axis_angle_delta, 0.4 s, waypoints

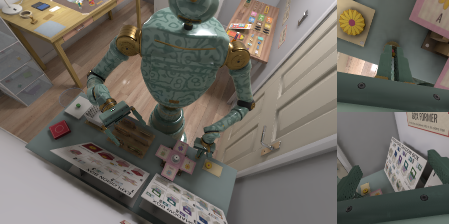R 430 -172 391, 67 74 -9, 74 -67 -1, 110. L 380 189 36, 30 -6 -95, -22 -97 -1, 6. Base. Camera 665 -71 963, -51 5 -86, -7 99 10

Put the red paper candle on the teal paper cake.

right position: 0.0 0.0 0.0
left position: 0.0 0.0 0.9; rotation: 0.08 -0.90 0.42 0.1; gripper: 0.7
